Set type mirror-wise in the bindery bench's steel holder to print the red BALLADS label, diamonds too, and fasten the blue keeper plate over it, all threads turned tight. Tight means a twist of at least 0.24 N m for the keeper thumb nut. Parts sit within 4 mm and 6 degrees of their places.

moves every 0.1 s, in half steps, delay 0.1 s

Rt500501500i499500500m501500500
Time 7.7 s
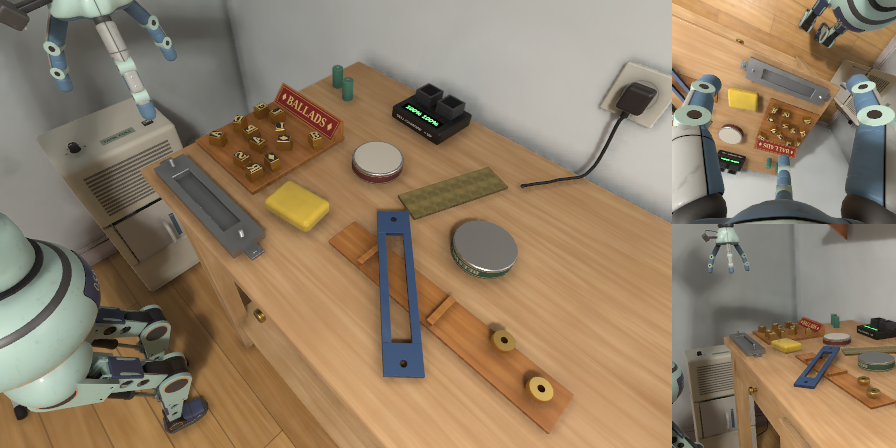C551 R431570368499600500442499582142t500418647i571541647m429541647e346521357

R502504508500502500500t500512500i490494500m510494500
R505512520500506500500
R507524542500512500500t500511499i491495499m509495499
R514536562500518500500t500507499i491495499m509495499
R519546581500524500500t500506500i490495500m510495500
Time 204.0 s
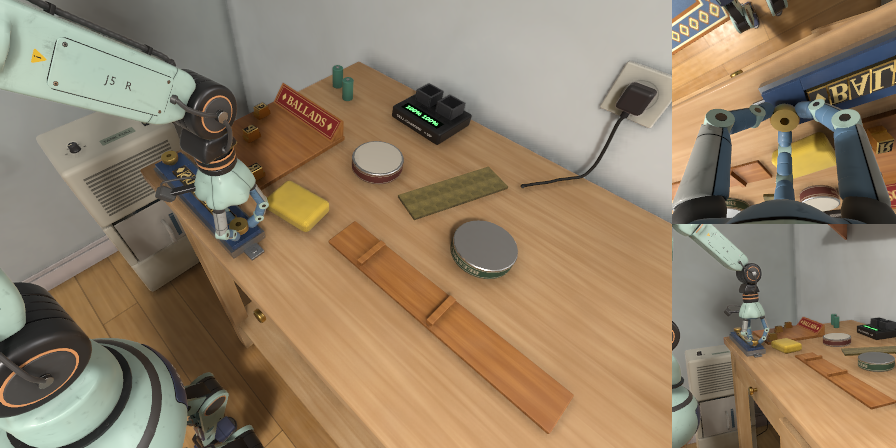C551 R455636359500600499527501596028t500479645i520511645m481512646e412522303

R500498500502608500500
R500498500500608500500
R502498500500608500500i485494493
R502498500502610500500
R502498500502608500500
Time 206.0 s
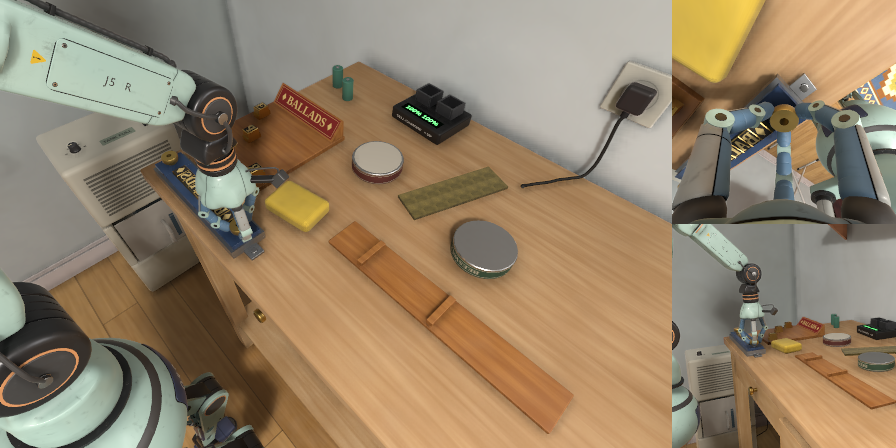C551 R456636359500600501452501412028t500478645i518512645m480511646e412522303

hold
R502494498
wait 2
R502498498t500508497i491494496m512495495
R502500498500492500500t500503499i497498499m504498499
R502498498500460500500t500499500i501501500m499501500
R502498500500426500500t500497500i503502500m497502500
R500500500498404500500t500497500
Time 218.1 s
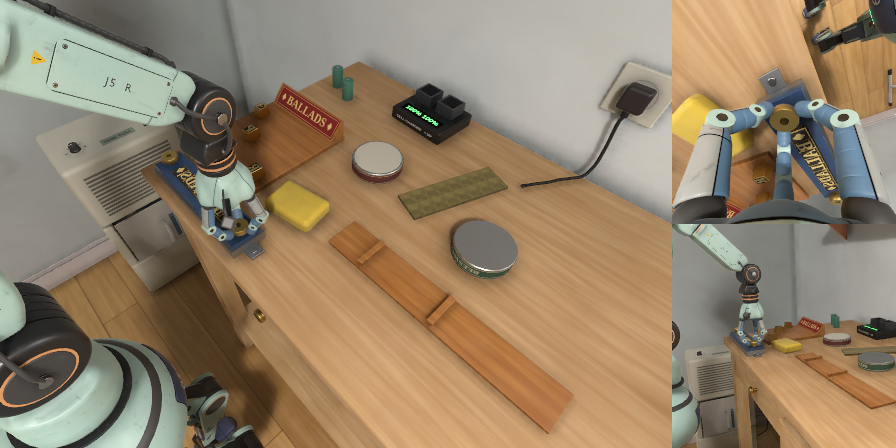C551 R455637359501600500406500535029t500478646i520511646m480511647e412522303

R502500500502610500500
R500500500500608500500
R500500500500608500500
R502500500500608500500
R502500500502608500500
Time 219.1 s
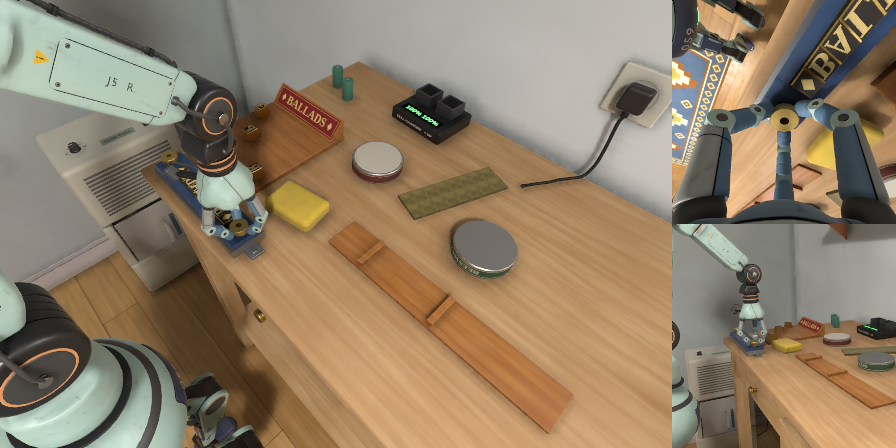C551 R455637359500600499575500566029t500478646i520511647m480511646e413522303

R502500500502608500500
R502500498500608500500
R502500498500608500500
R502500498502608500500
R502500498502608500500
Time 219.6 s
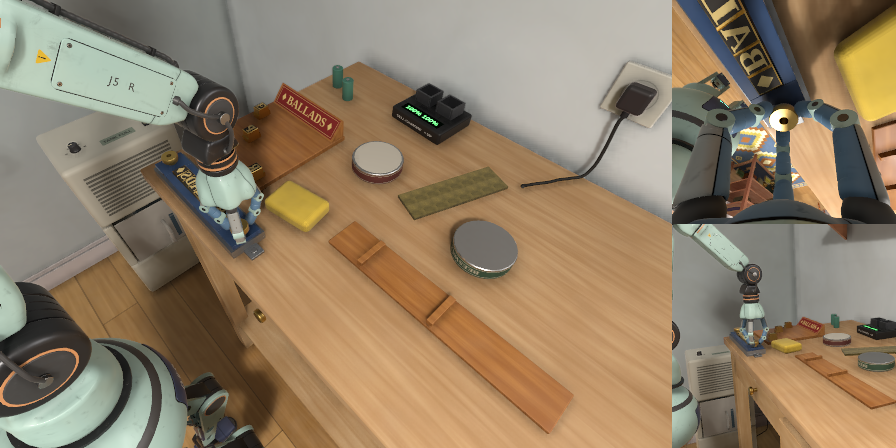C551 R455637359500600500595500468029t500477646i519511646m480510647e413522303

R500500498500610500500
R500500500500610500500t500506498m507498497
R500500500500608500500
R500500498500608500500
R500500498500606500500
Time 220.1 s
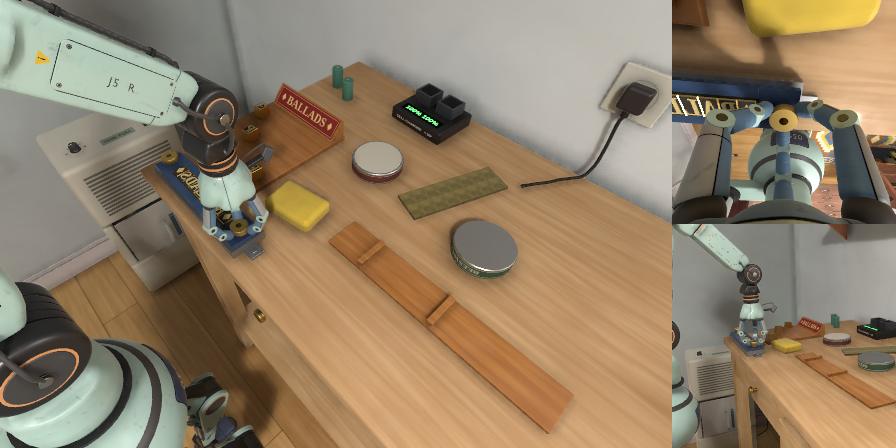C551 R455637359500600500522500402029t500477646i519511646m479511647e413522303

R500500498500588500500
R500500498500562500500
R500500500500534500500
hold
hold
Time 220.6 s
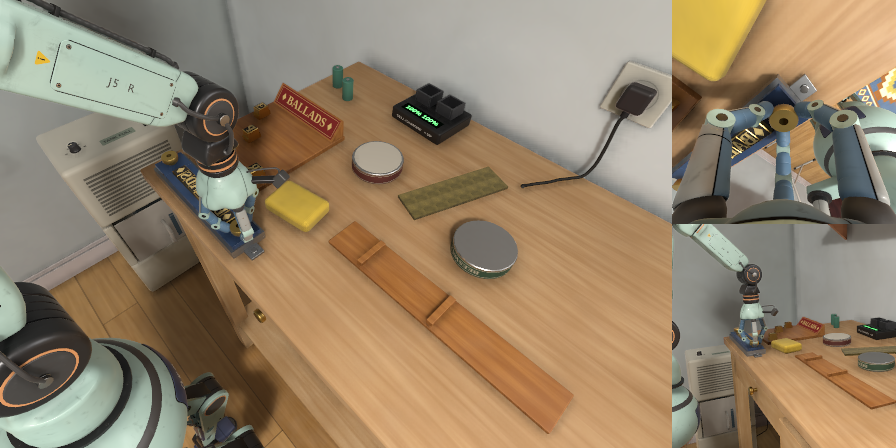C551 R456637359500600500454500411029t500478646i519511646m479511647e413522303

Rt500504498i494498498m506497498
R500498498500492500500t500501499i498499499m502499499
R500498498500462500500t500499500i501500500m499501500
R500498500500428500500t500497500i503502500m498502500
R500498500500406500500t500496500i504503500m496503500
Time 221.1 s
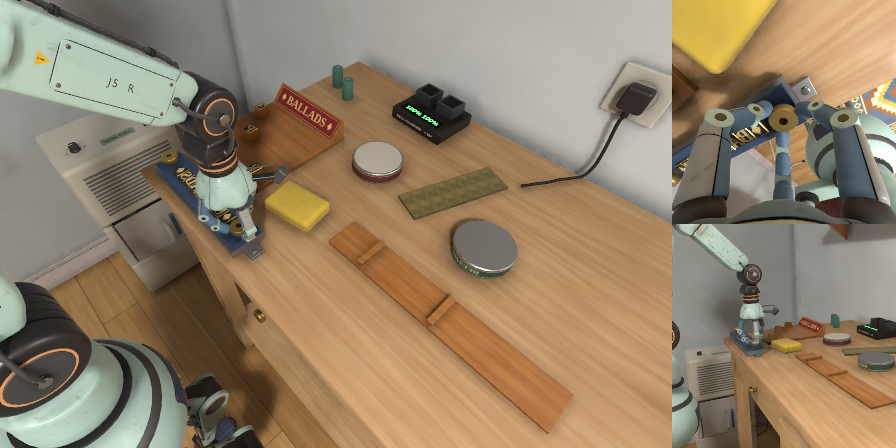C551 R456637359500600500472500404032t500476647i520512647m478511647e413522303

R500500500500396498500i504502500
R500500500500392498500m498502500
R500500500500390500500t500499500
R500500500500392500500t500499500
R500500500498392500500i501500500
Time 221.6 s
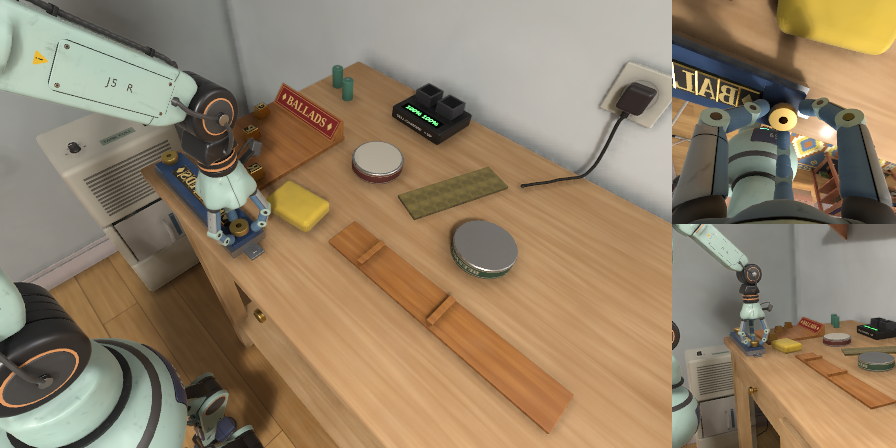C551 R456637359500600500566500425040t500472646i524514647m475514647e413522303

R500500500498392500500
R500500500500392500500
R500500500500390500500
R500500500500390500500
R500500500498390500500
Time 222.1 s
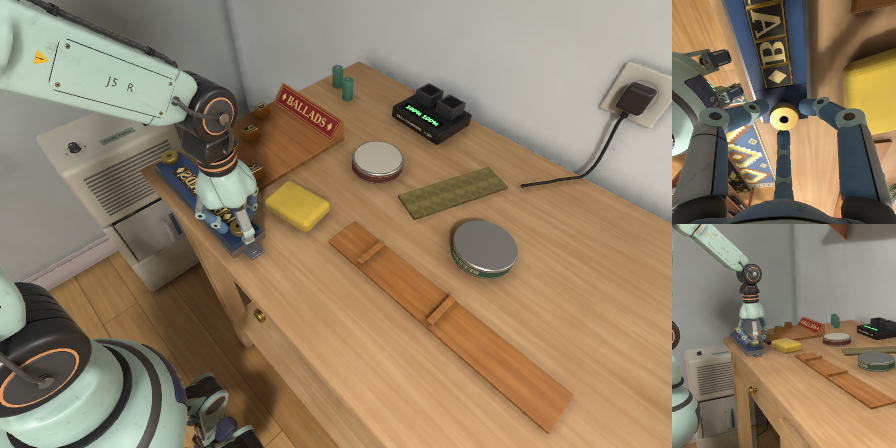C551 R456637359500600500598500518041t500472646i525514647m475514647e413522303

R500500500498392500500
R500500500500392500500
R500500500500390500500
R500500500500390500500
R500500500498390500500
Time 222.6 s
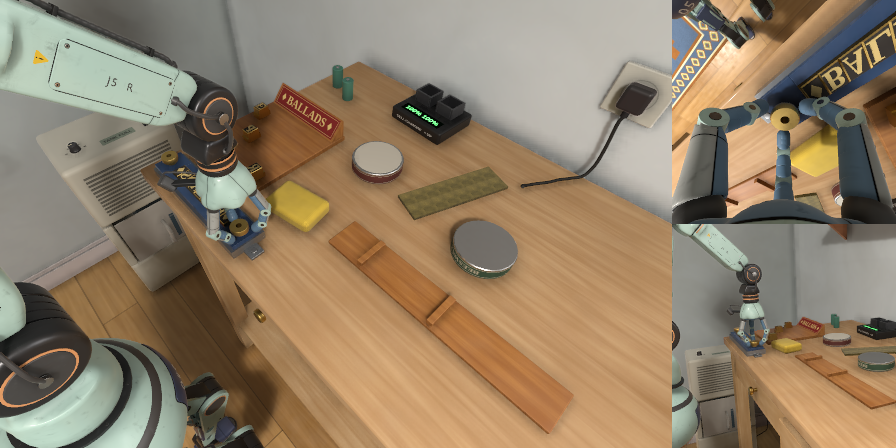C551 R456637358500600500535500594041t500472646i525514647m475514647e413522303

R500500500498390500500
R500500502500392500500
R500500500500392500500
R500500500500392498500
R500500500500390498500
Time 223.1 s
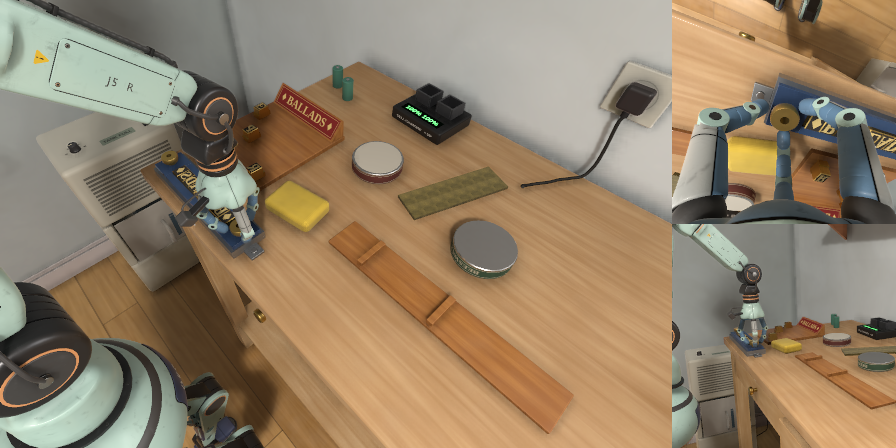C551 R456637359500600500437500578041t500472646i525514647m475514647e413522303

R500500500498392500500
R500500500498390500500
R500500500500390500500
R500500500500392500500
R500500500500396500500t500506500i495498500m506497500
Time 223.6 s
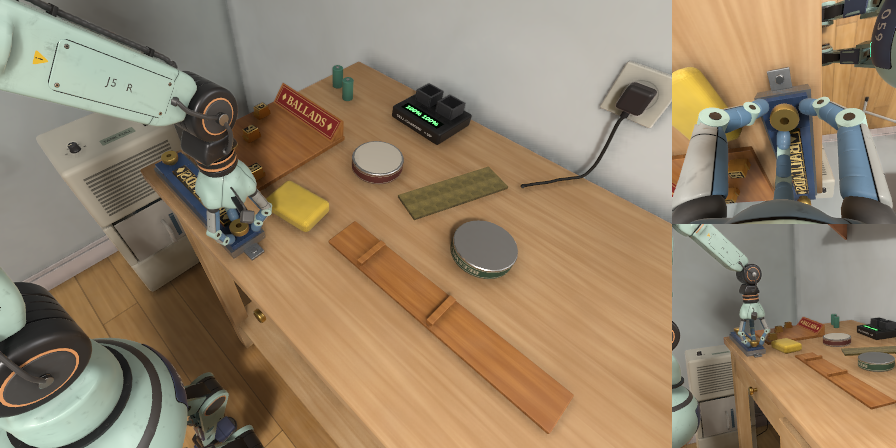C551 R456637359500600500401500486041t500472646i525514647m475514647e413522303

R500500500500414500500t500510500m509495500
R500500500500438498500t500505500i495497500m505498500
R500502498500466498500t500500499i495497500m501500500
R500502498t500502499i498498499m504498498
Rt500507498i495497498m509496497
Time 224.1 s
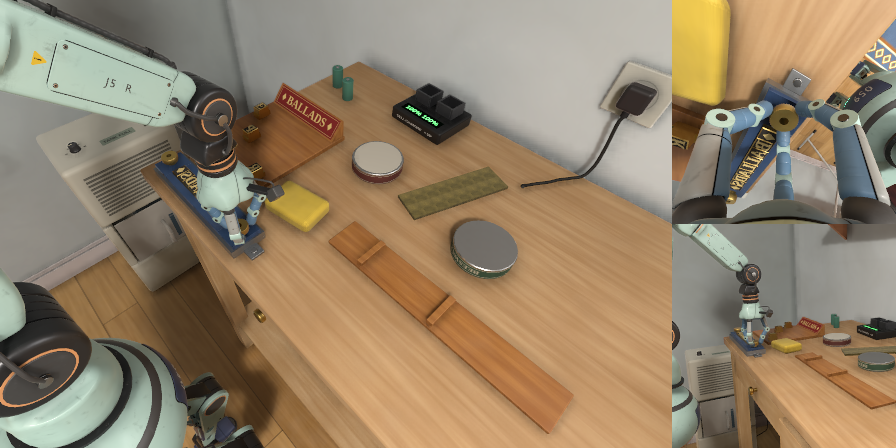C551 R456637359500600501426501432032t500476647i520512647m478511647e412522303

Rt500508498
R500500500500506500500t500506498i496498498
R500500500500536500500i495497498
R500500498500572500500t500506498i494497497m509495496
R500500498500594502500t500505498i495498498m507495497
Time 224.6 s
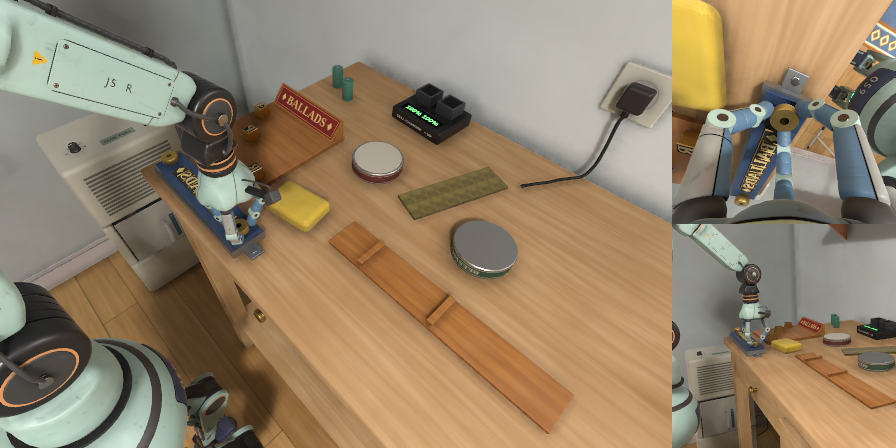C551 R456637359500600501415501448030t500478647i520512647m479512647e412522303

R500500500500604502500i495497498
R500500500500610500500t500506498i494497498m508495497
R500500500500610500500t500507498i493496497m509494496
R500500500500608500500
R500500500500610500500
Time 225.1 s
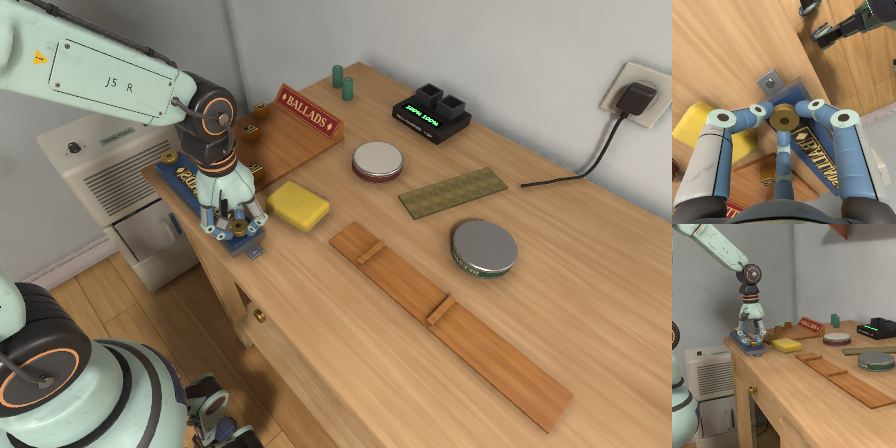C551 R456637359500600500410500544030t500478647i520512647m479511647e413522303

R500500500502610500500
R500500500502610500500
R500500500500608500500
R502500500500608500500
R502500500502610500500
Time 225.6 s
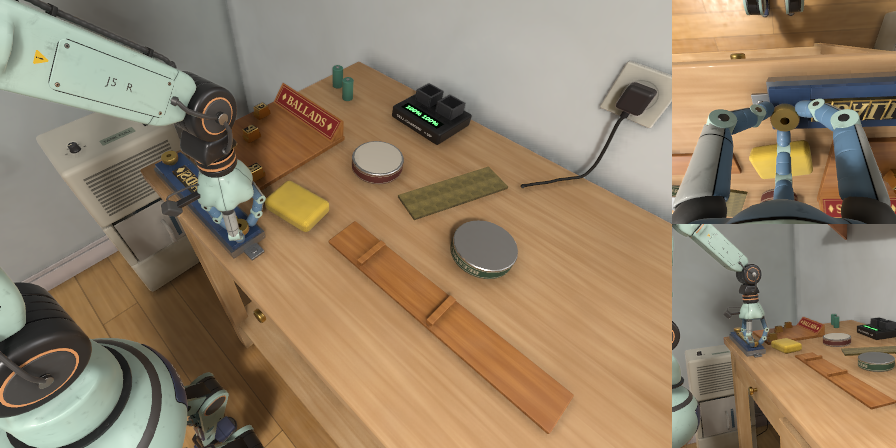C551 R455637358501600499491501600030t500478647i520512647m480511647e413522303

R502500500502610500500i491497497
R502500500502608500500
R502500500500610500500
R502500500500608500500
R502500500502608500500m507494497
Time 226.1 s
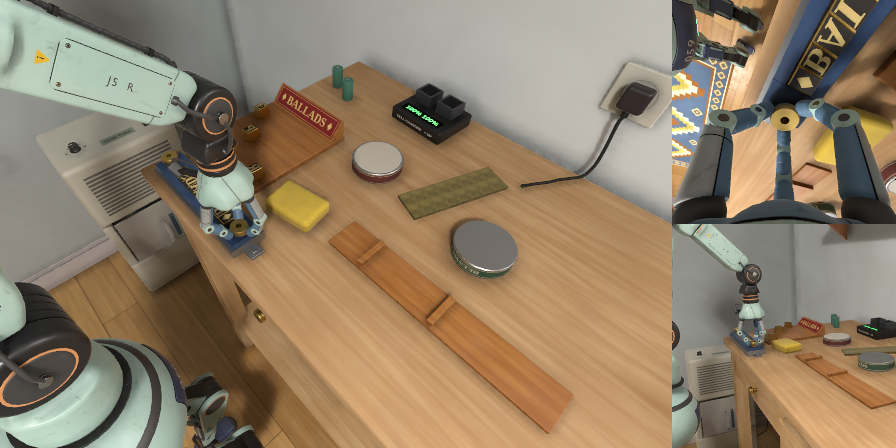C551 R455637359500600499582501558030t500478647i521511647m480511647e413522303

R502500500502610500500
R502500500502610500500
R502500500500610500500
R502500498500610500500
R502500498500608500500
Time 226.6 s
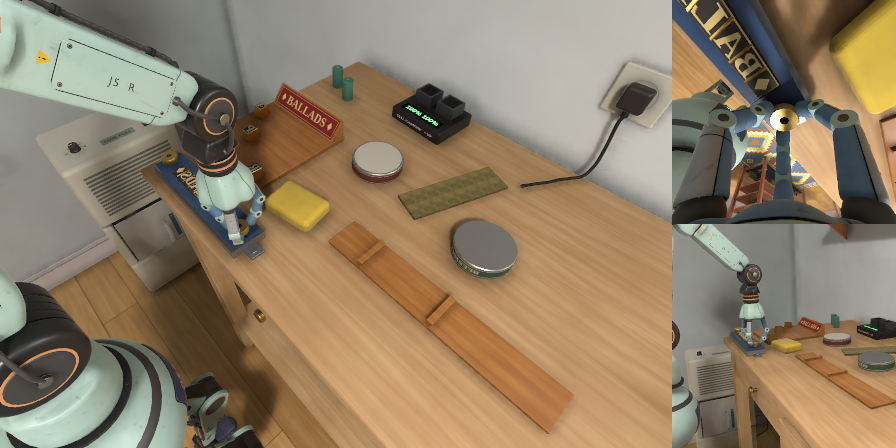C551 R455637359499600500591500459030t500478647i520512647m479510647e413522303

R502500498502610500500
R502500498500608500500
R502500498500610500500
R500500498500610500500
R500500498500604500500i494498497
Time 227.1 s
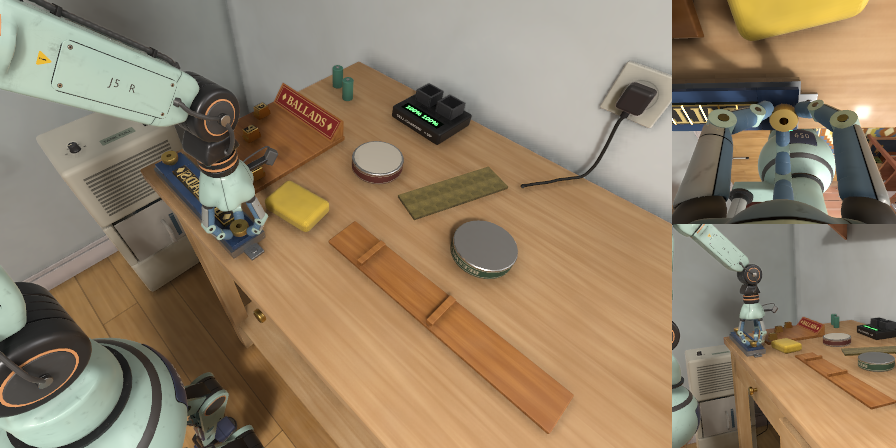C551 R456637359499600500510501401030t500478647i519512647m479510647e413522303

R500500498500584500500
R500500498500562500500
R500500498500534500500
hold
hold
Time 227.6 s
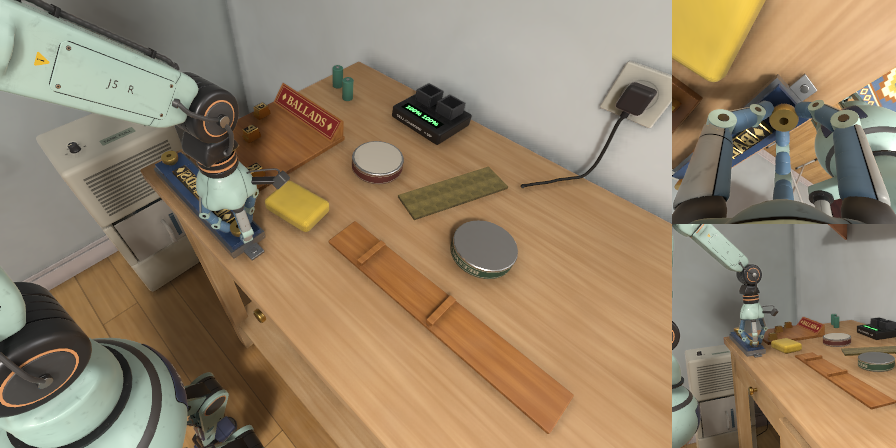C551 R456637359500600501453501411030t500478647i519512646m479510647e413522303

Rt500505497i496498498m507497497
R500500500498492500500t500502499i499499499m502499499
R500500500498462500500t500499500i501501500m499500500
R500498500500428500500t500497500i503502500m497502500
R500498498500406500500t500495500i504502500m496503500
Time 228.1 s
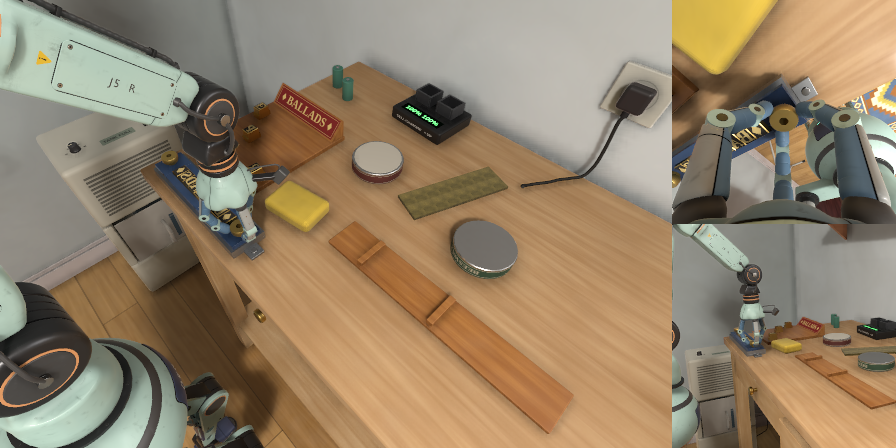C551 R456637359499600500472500404032t500476647i520513646m477510647e413522303

R500498498500396498500t500494499i504502500m497504499
R500498500500394498500t500496500
R500498502500392500500t500499500m500501500
R500500502498392500500i501500500
R500500500498392500500m501500500
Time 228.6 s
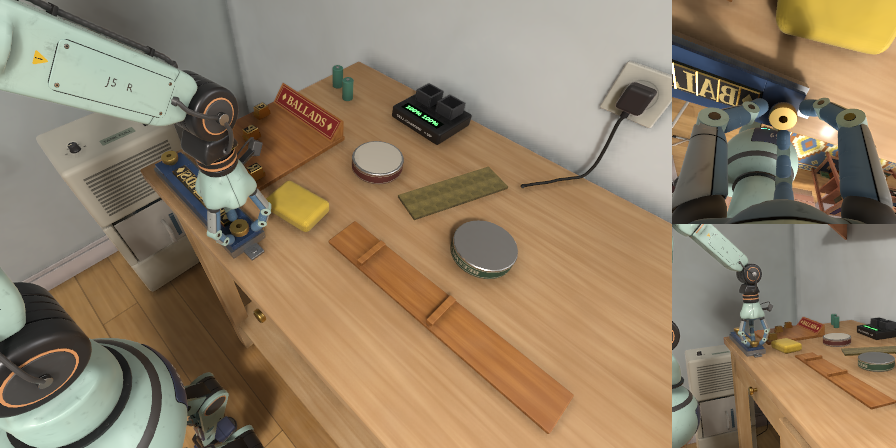C551 R456637359500600500565500424042t500471647i524515646m474514647e413522303

R500500500500390500500
R500500500500390500500
R500500500500392500500
R500500500500392500500
R500500500498392500500
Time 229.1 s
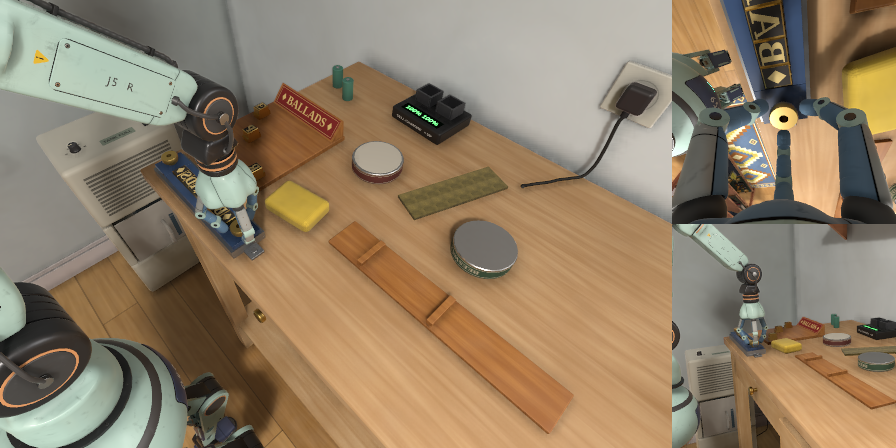C551 R456637359500600500598500517041t500471647i525515646m475514647e413522303

R500500500498392500500
R500500500500392500500
R500500500500392500500
R500500500498392500500
R500500500498390500500
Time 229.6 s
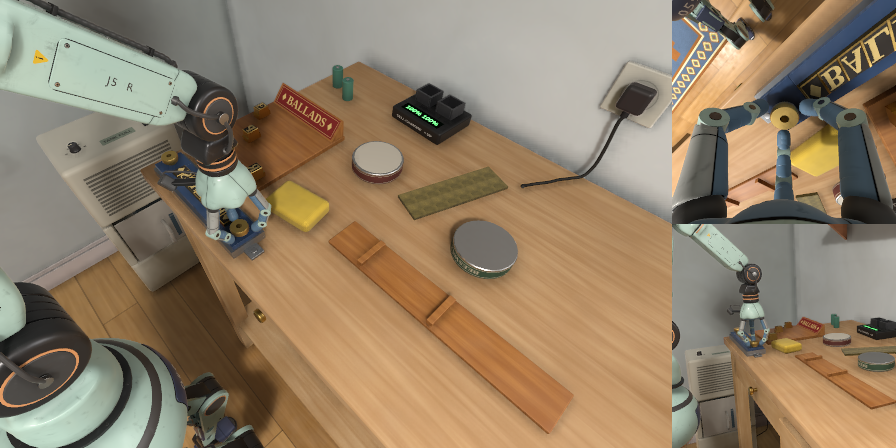C551 R456637359500600500536500593041t500471647i525515646m475514647e413522303

R500500500500390500500
R500500500500390500500
R500500500500392500500
R500500500500392500500
R500500500500392498500
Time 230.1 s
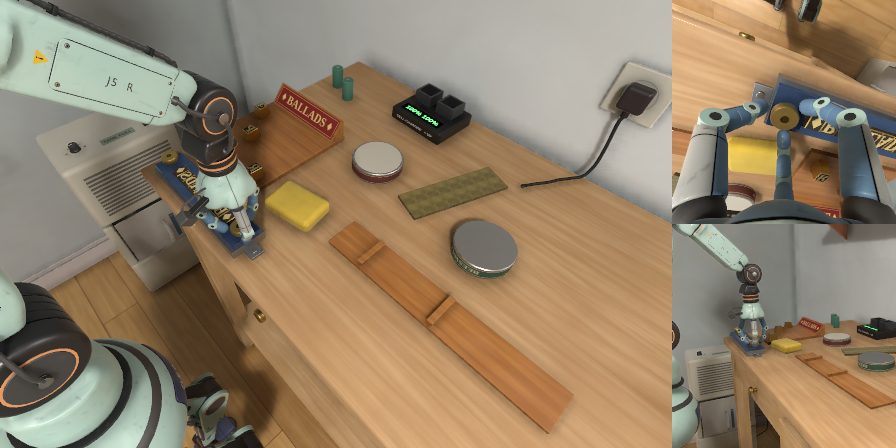C551 R456637359500600500438500579041t500471647i525515646m475514647e413522303

R500500500498390498500
R500500500498390500500
R500500500500390500500
R500502500500392500500
R500502500500396500500t500505500i496497500m505497500
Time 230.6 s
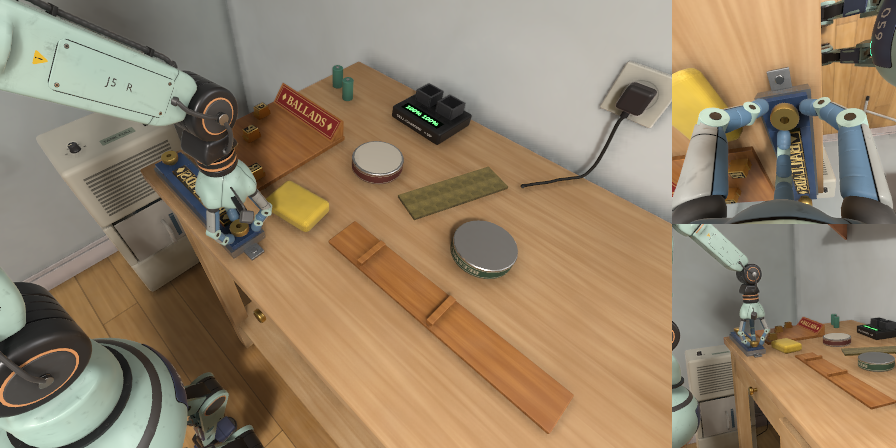C551 R456637359500600500401500487041t500471647i525515646m475514647e412522303

R500502500500414500500i491495500m509495500
R500502500500438498500t500505500i492495500m505498500
R500502500500468498500t500505500i496497500m501500500
R500500500500488500500t500501500i499499499m503499499
Rt500504498i494497497m508497497
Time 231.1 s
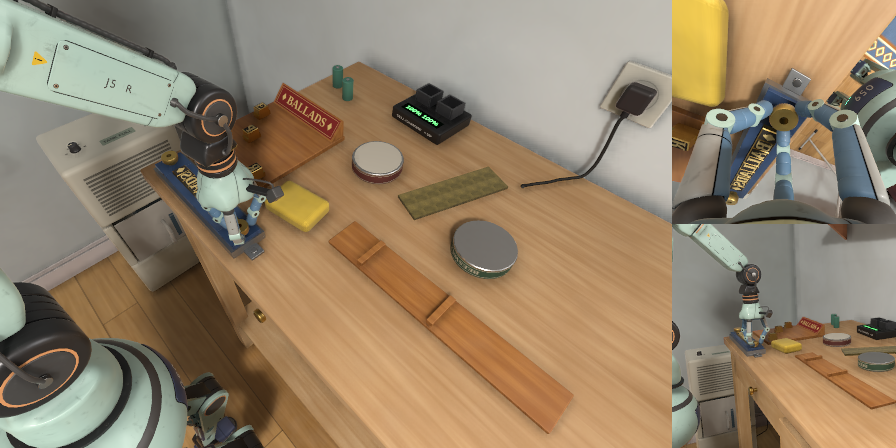C551 R456637359500600501425501434032t500477647i520512647m478512647e413522303

Rt500505497i492496496m510495496
R500502500500508500500t500504498i493496497m508496497
R502500500500538500500
R502500500500570500500
R500500500500594500500
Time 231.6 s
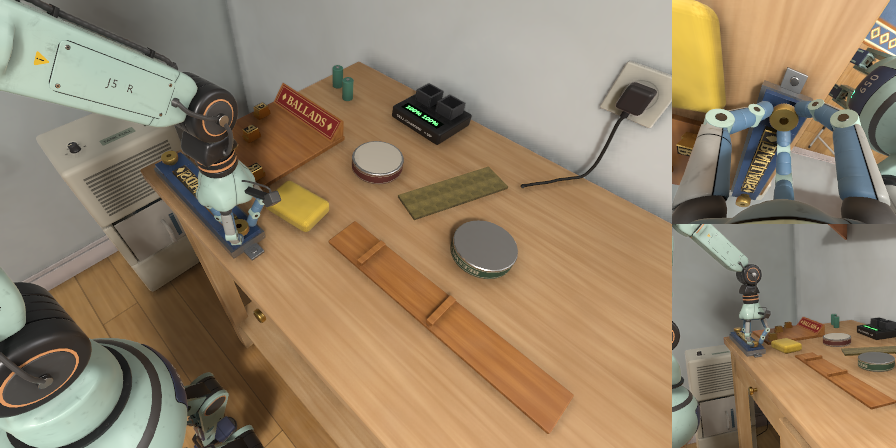C551 R455637359500600500414500449030t500477646i520511646m480511647e413522303

R500500500500604500500t500504498i492497497m508495497
R502500500500608500500t500505498
R502500500502610500500i491496497m509495497
R502500500502610500500
R502500500500610500500i491496497
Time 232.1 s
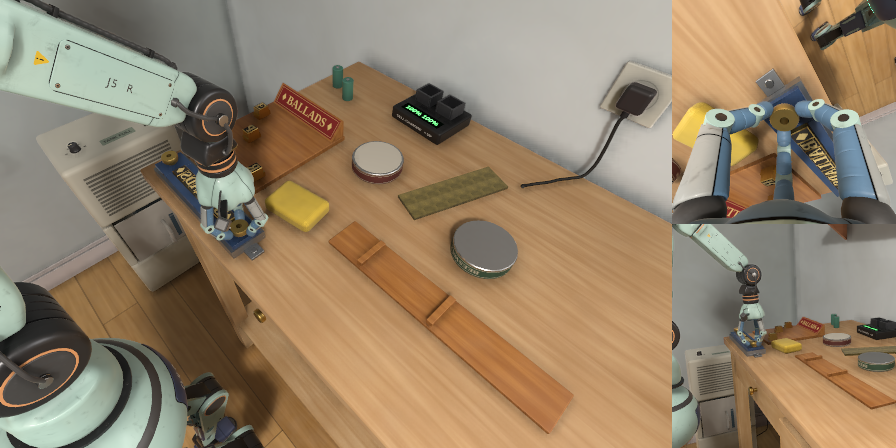C551 R455637359500600500411500545030t500477646i520512647m480512647e413522303

R500500500500608500500
R500500500500610500500
R502500500500610500500
R502500500502610500500
R500500500502608500500i490497497m507494497
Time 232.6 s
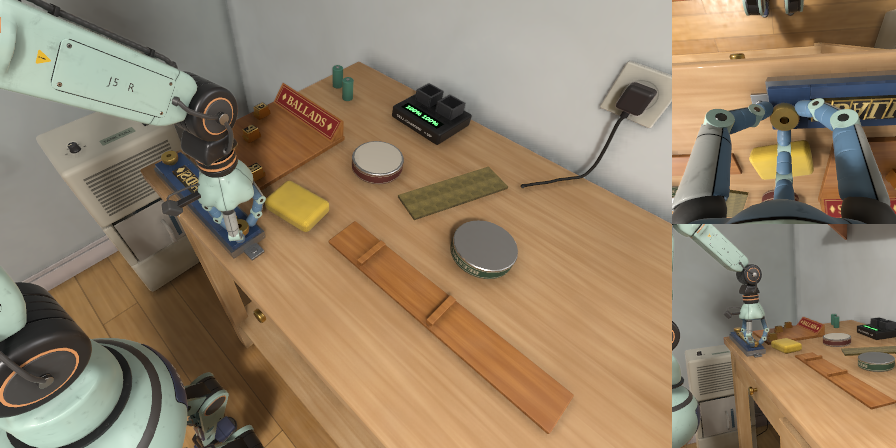C551 R456637359500600499493501600030t500477646i521511647m481511647e413522303

R500500498500608500500
R502500500500608502500
R502500500502610500500i489499496
R500500498500610500500
R500500500500608500500
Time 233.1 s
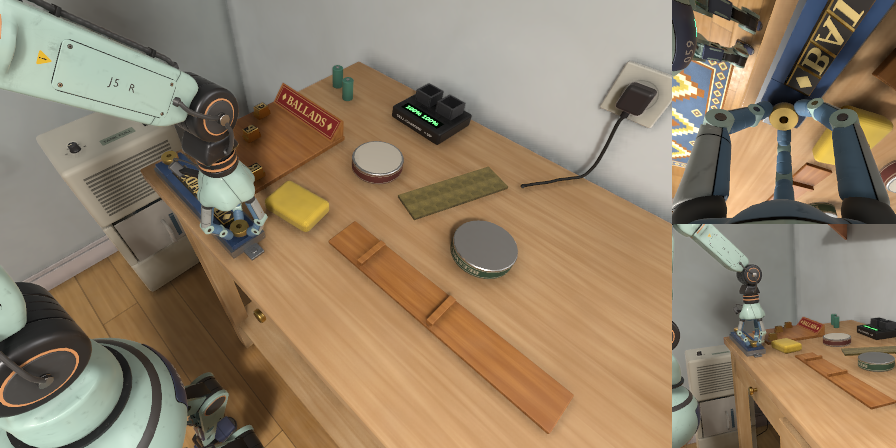C551 R456637359500600500582500557029t500477646i521510647m481512647e413522303

R502500500502610500500m505492496
R500498500502610500500
R500498502500610500500i487504497m502489497
R502500502500612500500
R502500498502612500500
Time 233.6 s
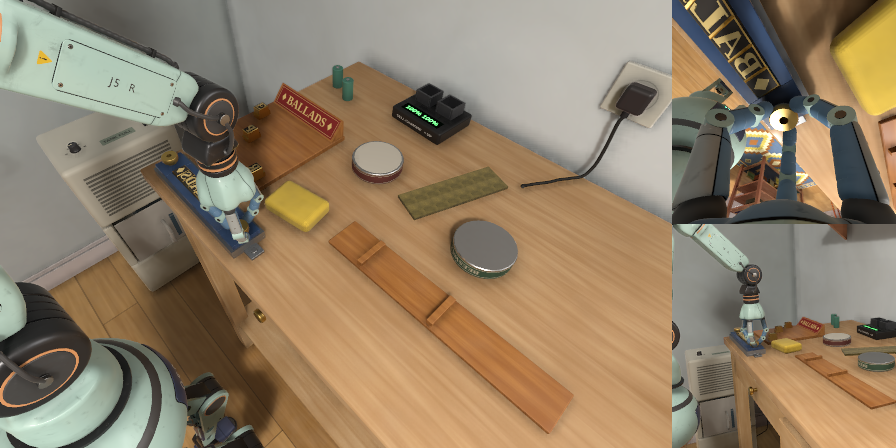C551 R455637359500600500592500460029t500477646i522502646m486518646e413522303

R500498496502612500500
R498498496500614500500
R498498498500614500500t501506498i491510499m497483498
R494498497500612502500
R492498499500608500500
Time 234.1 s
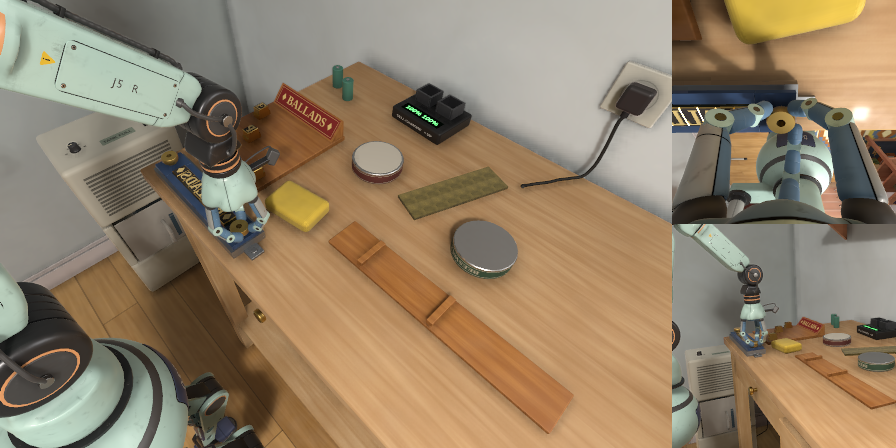C551 R457637359500600501512501401026t500477646i517503645m494521644e413522303

R492498501500590500500t501508497
R492498503500566500500
R493496505500536500500t501508498m486484503
hold
hold
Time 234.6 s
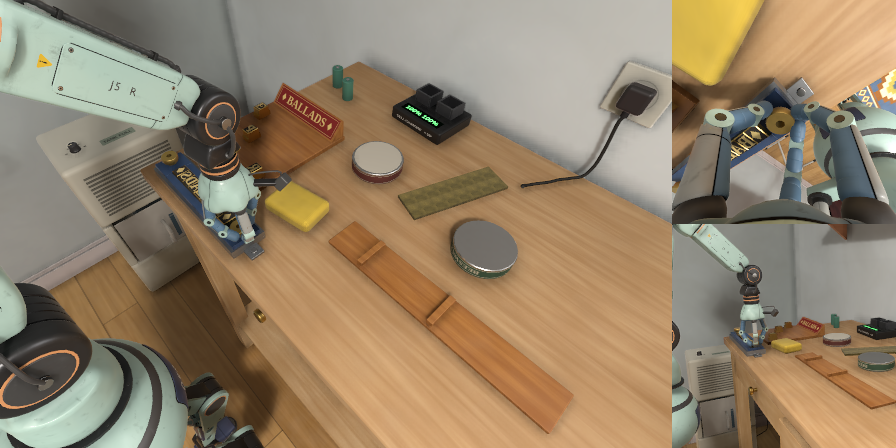C551 R457638358500600500454500411024t500477647i515509645m501519642e413522303

hold
R493490507t500506497i498501499m489490502
R493484507t500502499i499500500m497498501
R493482507t500499500i501500500m499500500
R493480505t500497500i502501500m497501500
R496486504t500495500i503502499m495501500
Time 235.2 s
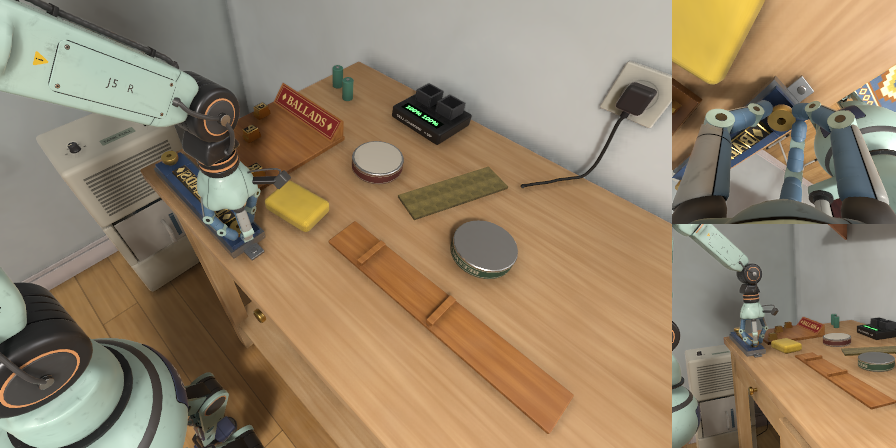C551 R456636358500600500453500412028t500476647i517510646m501521642e412522302

Rt500494499i506504499m484505502
Rt500498500i506504501m482500504
Rm485499504
Rt500501500i502501501m490495502
R500500500500494500500m493494501
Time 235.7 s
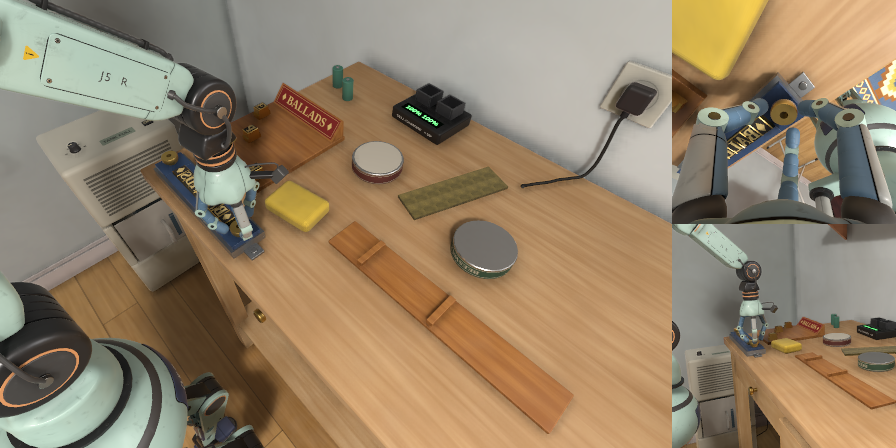C551 R456634359500600500453500412040t500471647i523514646m483521645e411522301

R500500500500488500500i501500500m495494501
R500500500500480500500m496497500
R500500500500472500500
R500500500500464500500
R500500500500458500500
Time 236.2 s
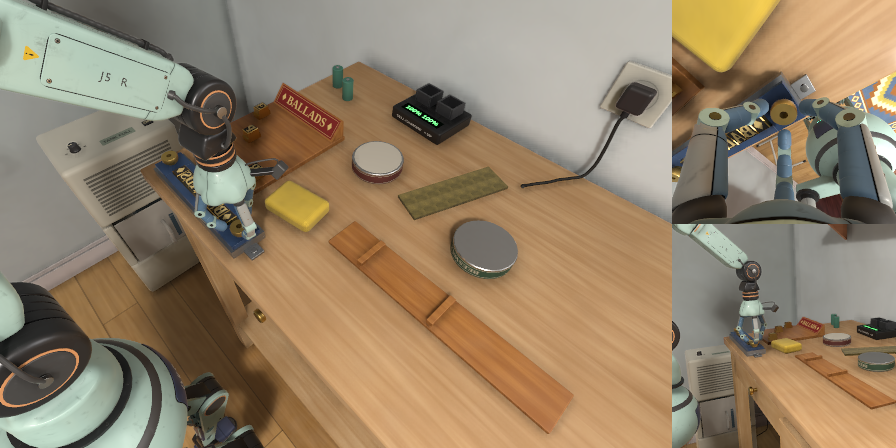C551 R456634359500600500467500406041t500472646i524514647m476515646e411522301

R500500500500456500500
R500500500500456500500m500499500
R500500500500456500500
R500500500500456500500
R500500500500456500500
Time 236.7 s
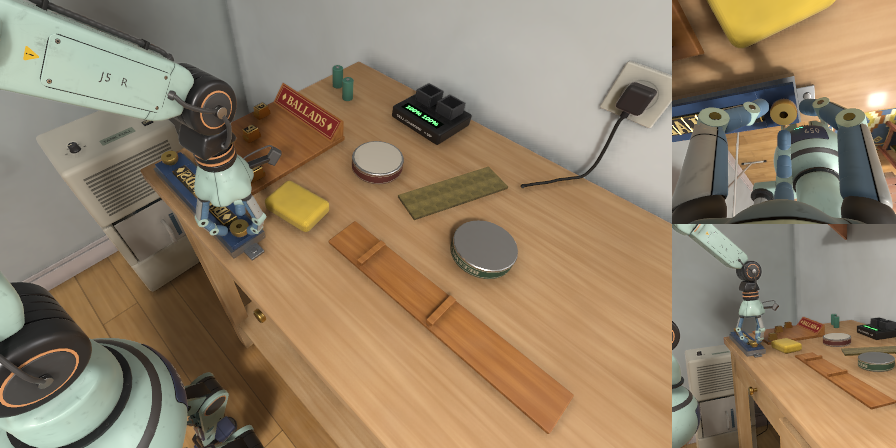C551 R456634359500600501508501400041t500472646i524514647m475514646e411522302

R500500498500456500500
R500500498500456500500
R500500500500456500500
R500500500498458500500
R502500500498458500500
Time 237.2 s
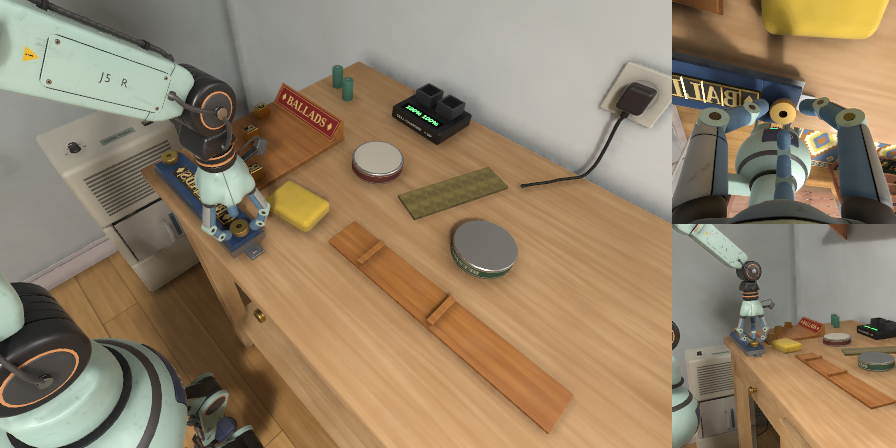C551 R456634359499600501548501412041t500472646i524514647m475514646e411522301

R502500500500462500500
R500500500500466500500
R500500500500474500500
R500500502500480500500
R500504502500486500500
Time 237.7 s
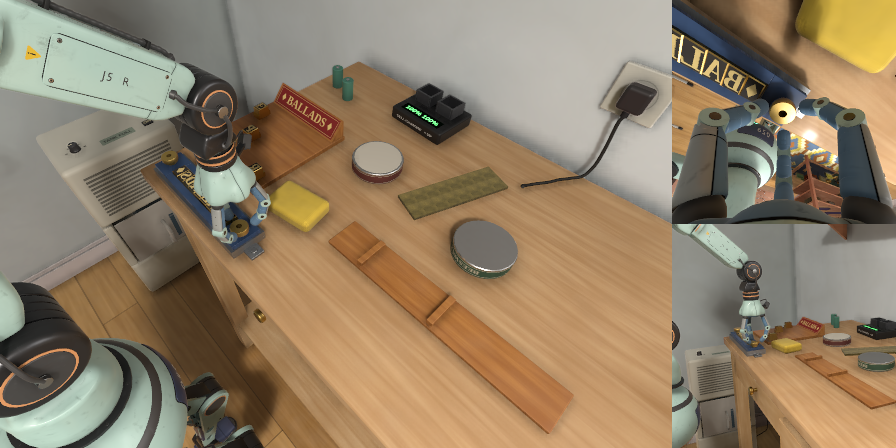C551 R456634358500600500574500433041t500471646i524514647m475514646e412522302

R500510500
R500512498500498500500
R500512500t500506500i495497500m504498500
R500508500t500501500i498499500m501500500
Rt500505498i493496497m507496498
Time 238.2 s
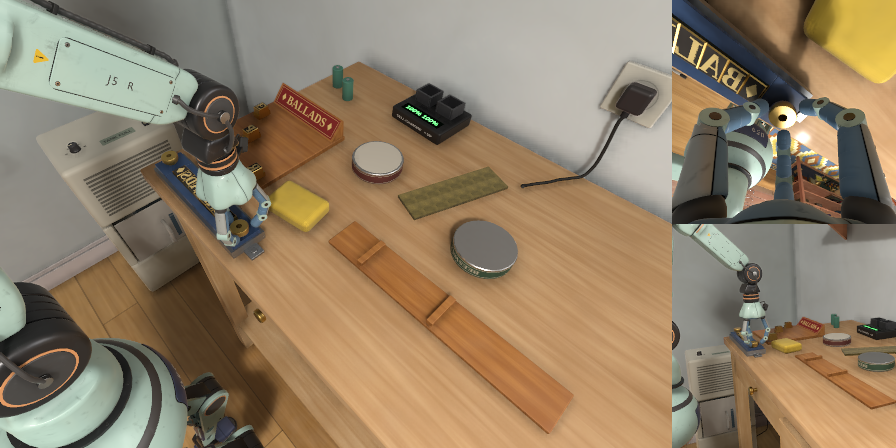C551 R456637359500600500579500439039t500473647i524514647m476514646e413522303

Rt500501500i496497500m504498500
Rt500499501m503498501
Rt500501500i500500501m500500501
Rt500506498i494497497m506496497
Rt500511495i488493493m513493493
Rt500512495i486492492m514492492
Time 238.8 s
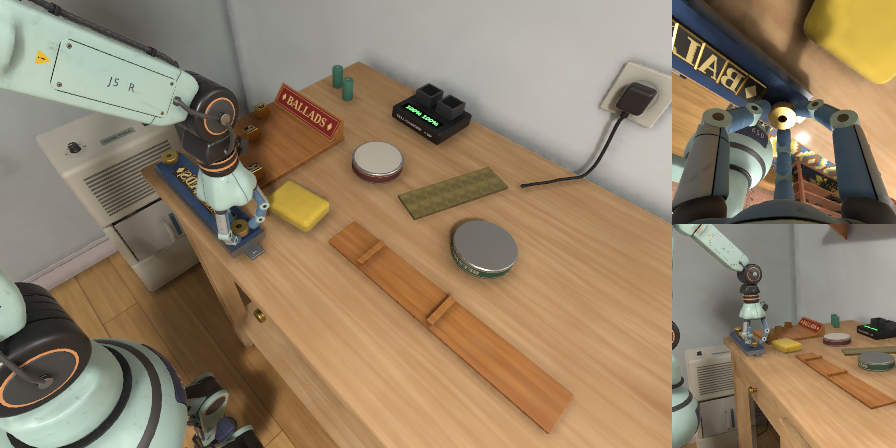C551 R456637359500600500579500439031t500475646i519511646m480511646e413522303

hold
Rt500509497i490494495m511494495
Rt500507497i492495496m508496496
hold
R500500500500504500500t500508497i491494496m510495496
R500500500500526500500t500509497i490493495m511494495
R500500500500550500500i489493495
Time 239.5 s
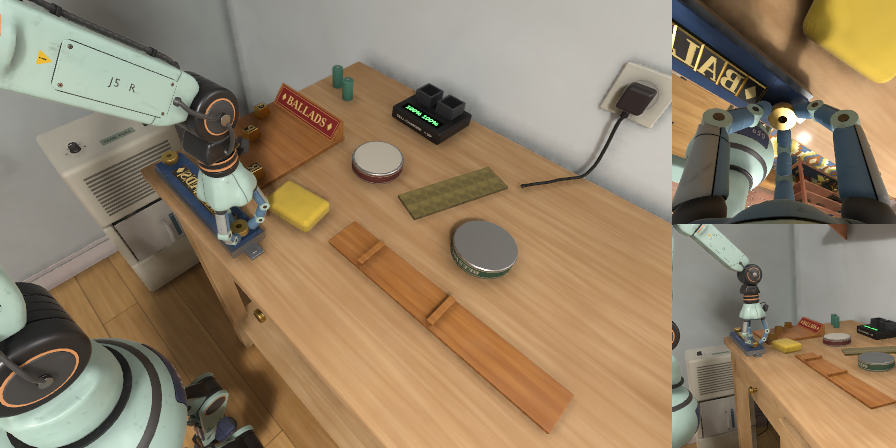C551 R456637359500600500576500435029t500476646i519511645m481512645e413522303

R500500500502564500500m510493495
R500500502502570500500t500510496i485496493m510490494
R502500502500560500500t500512495i480497492m510487494
R504500502500544500500t500513494i476499490m508484493
R504498502500526500500i475501490m506481493
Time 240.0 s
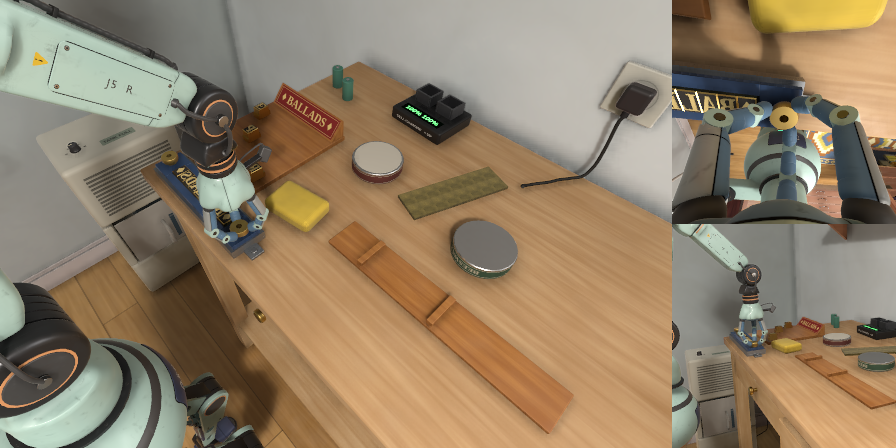C551 R455637359499600500532501405028t500477646i522504645m487516644e413522303

R502498500i476503490m506479492
Ri476504490m506477492
Ri475505491
Ri475506491m505476492
Rt501513494i475507490m505475491
Rt500507497i487503496m506491496
Rt500500501i500499500m501500500
Rt500498500i502501500m498501500
Rt500496500i503502500m496501500
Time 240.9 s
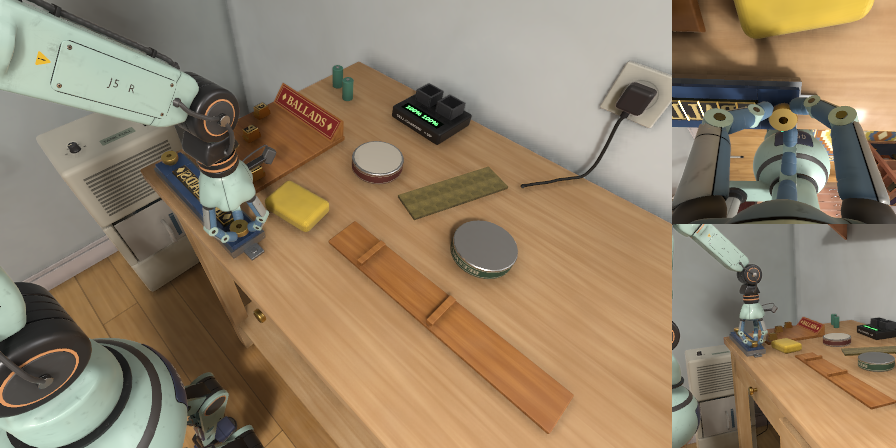C551 R456637359499600500526500403029t500477645i521504645m487518645e413522303

Rt500496499i503503500
Rm497500500
Ri502504501m496499501
Rt500499501i501506501m494498501
Rt500499501i501507501m494497501
